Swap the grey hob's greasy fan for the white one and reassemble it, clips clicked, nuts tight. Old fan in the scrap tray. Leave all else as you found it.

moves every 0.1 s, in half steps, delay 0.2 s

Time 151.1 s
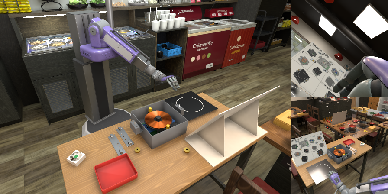C533 R554649517543554427527416454022t515529622i521566623m504566623r488567620l472569608e501634570

R501464494535502520500
R500464496535502520500
R500464496535500520500
R500464496533500519500
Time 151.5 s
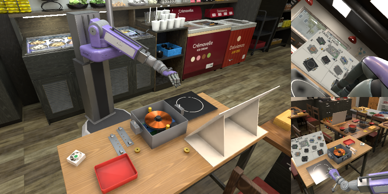C533 R554643516533574442537433436022t515529622i521566623m504566623r488567620l472569608e502616569

R500464496533500519500
R500464496533500519500
R500464496535502520500
R502466496535502520500
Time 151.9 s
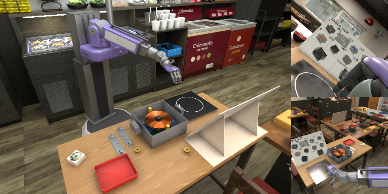C533 R554637516523589460544454423022t515529622i521566623m504566623r488567620l472569608e504600565

R503468495535500520500
R501468494536500518500
R500470496534500517500
R500472496529500515500
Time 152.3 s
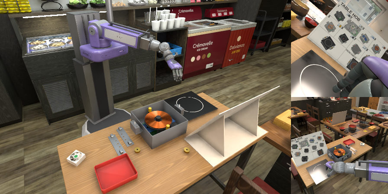C533 R554631516510598481548479415022t515529622i521566623m504566623r488567620l472569608e509586558

R501478498522500514500
R499486497
R498494499505500503500
hold
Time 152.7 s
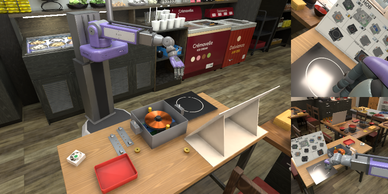C533 R554627516500600499549499413022t515529622i521566623m504566623r488567620l472569608e514576550

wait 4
R496500498
hold
hold
hold
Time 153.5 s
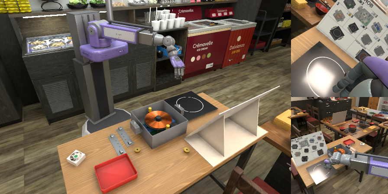C533 R554627516500600500549500413022t515529622i521566623m504566623r488567620l472569608e515575549

hold
Rt499495501i499507500m500497498r500499499
Rt499483503i497519500m501488492r500488494l501496499
Rt500470502i496530497m501480480r501478483l505479492
Rt500468499i495529495m502478475r503469467l509468477
Rt501477497i497519495m501483474r504477466l508472468
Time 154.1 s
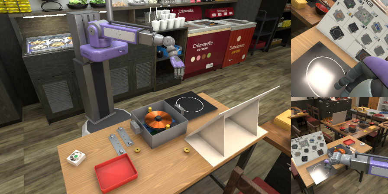C533 R554627516500600500549500413035t514518624i520579624m505558617r487559616l473566608e515575549

Rr502490481l505485472
Rt500496499m501496491r500497494l502496485
Rm500499497r500499497
Rr500499496l501500497 B501499500
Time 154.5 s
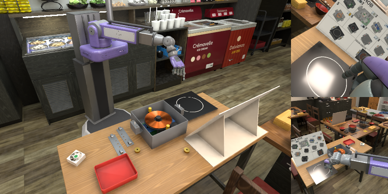C533 R554627516500600500549500413064t515491622i516603619m506537589r491532582l481533575e515575549

B506493500
B515483501
B526472501
R499502493r500500499 B534463501
